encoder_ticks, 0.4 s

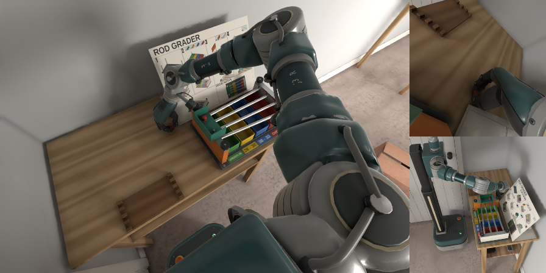R joints 89 39 -124 81 -53 43 108, 537 -146 20, 0 -17 -99, -1 99 -17, 8, tips 15 35 124, 24 57 125, 7 57 125, -9 40 58, -21 39 53. Torso joints 703. Base. Head -32 59. Camera 112 -40 629, 44 -27 -86, -53 -85 0
3064,2496,637,2965,1448,2536,3278,8,15,35,124,24,57,125,7,57,125,-9,40,58,-21,39,53,703,0,0,2048,1684,2714

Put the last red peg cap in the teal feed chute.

3107,2508,663,2979,1457,2632,3209,0,16,45,121,23,53,124,6,51,122,-9,40,58,-21,40,52,703,0,0,2048,1684,2714
